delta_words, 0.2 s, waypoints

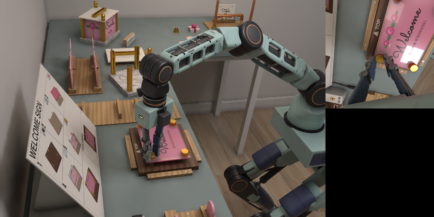R 8 691 771, 0 100 0, 72 0 69, 24. Base. Camera 761, 3 57 82, 100 -6 0

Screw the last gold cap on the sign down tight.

R away 3 cw 57 close 12 B500500500
